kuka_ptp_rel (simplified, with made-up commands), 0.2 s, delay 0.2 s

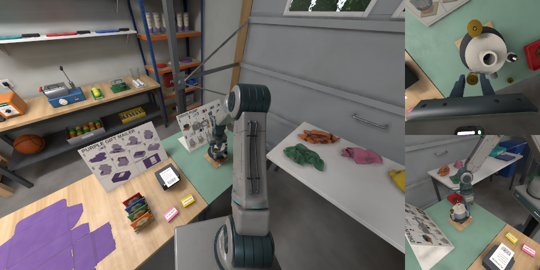R joints 13 38 8 105 -8 38 -6, 564 -58 152, 0 1 -100, 10 -100 -1, 34. Torso joints 604. Base. Camera 5 135 822, 72 -13 -68, -18 -98 0

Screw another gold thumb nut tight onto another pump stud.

PTP_REL {A1 3.78, A2 0.61, A3 5.13, A4 0.28, A5 -5.47, A6 0.59, A7 -17.28}
